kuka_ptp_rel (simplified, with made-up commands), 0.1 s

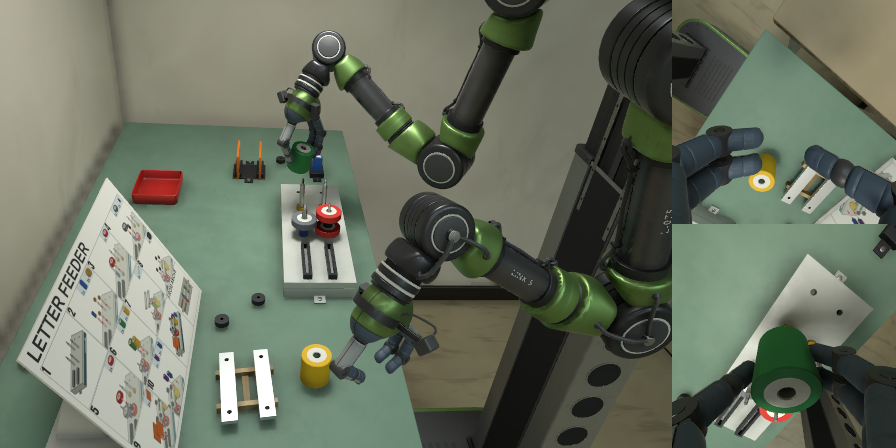R joints 34 4 121 41 -108 123, 437 -381 190, -1 0 -100, -75 -66 0, 44, tips 0 -31 145, 12 30 146, -12 31 146. L joints 0 -20 141 -21 -86 -152, 362 257 177, 0 0 -100, 84 54 0, 32, tips 0 25 130, 12 -24 131, -12 -24 131. Torso joints 681. Base. Camera 513 773 773, -13 -82 -55, -99 9 9

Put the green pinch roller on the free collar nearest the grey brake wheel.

R: PTP_REL {A1 0.11, A2 -0.45, A3 -0.51, A4 -0.14, A5 0.66, A6 -0.71}
R: GRIP(29.6)
L: PTP_REL {A1 -0.05, A2 0.07, A3 -0.07, A4 -0.03, A5 -0.04, A6 0.02}
L: GRIP(32.0)
